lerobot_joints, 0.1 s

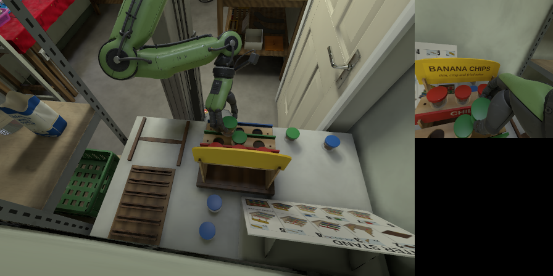R joints -36 51 140 -111 147, 256 -413 223, 36 -15 -92, -35 -94 1, 45, tips 15 16 124, 24 75 125, 6 76 125, -10 43 56. Torso joints 861. Base. Camera 336 -775 741, -21 48 -85, 95 31 -6
{"j1.pos": -35.5, "j2.pos": 51.3, "j3.pos": 139.8, "j4.pos": -110.8, "j5.pos": 147.1, "grip.pos": 47, "thumb_x.pos": 14.7, "thumb_y.pos": 15.9, "thumb_z.pos": 124.2, "index_x.pos": 23.9, "index_y.pos": 74.7, "index_z.pos": 125.0, "middle_x.pos": 6.5, "middle_y.pos": 76.4, "middle_z.pos": 125.5, "ring_x.pos": -9.9, "ring_y.pos": 42.8, "ring_z.pos": 55.6, "t1.pos": 861.3, "forward.pos": 0.0, "left.pos": 0.0, "turn_left.pos": 0.0}

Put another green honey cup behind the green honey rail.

{"j1.pos": -37.9, "j2.pos": 49.6, "j3.pos": 138.4, "j4.pos": -111.2, "j5.pos": 153.1, "grip.pos": 31, "thumb_x.pos": 15.0, "thumb_y.pos": 27.7, "thumb_z.pos": 122.4, "index_x.pos": 23.3, "index_y.pos": 69.6, "index_z.pos": 124.1, "middle_x.pos": 6.3, "middle_y.pos": 70.8, "middle_z.pos": 123.4, "ring_x.pos": -9.8, "ring_y.pos": 42.8, "ring_z.pos": 55.5, "t1.pos": 861.2, "forward.pos": 0.0, "left.pos": 0.0, "turn_left.pos": 0.0}
